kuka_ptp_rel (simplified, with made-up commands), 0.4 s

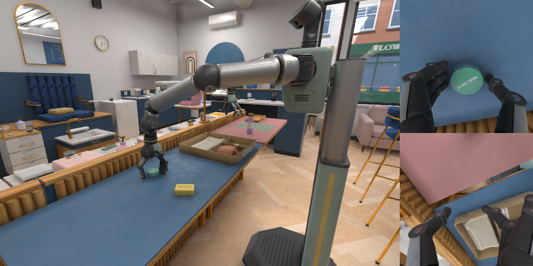R joints 116 43 -124 102 -71 15 -12, 540 -272 186, 1 1 -100, -93 38 0, 59, tips 0 -39 145, 23 102 129, 0 37 146, -23 103 129. L joints 87 43 -123 49 -62 19 -10, 605 504 18, -1 1 -100, 37 93 1, 72, tips 0 46 145, 23 -43 146, 0 -43 146, -23 -44 146. Torso joints 818. Base. Camera 0 1100 437, 49 -83 -27, -86 -51 0

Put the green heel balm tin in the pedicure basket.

R: GRIP(60.0)
L: GRIP(60.0)
L: SET_thumb({thumb_x 0.0, thumb_y -3.5, thumb_z 0.0})
L: SET_index({index_x 0.0, index_y 5.8, index_z 0.0})
L: SET_middle({middle_x 0.0, middle_y 5.8, middle_z 0.0})
L: SET_ring({ring_x 0.0, ring_y 5.7, ring_z 0.0})
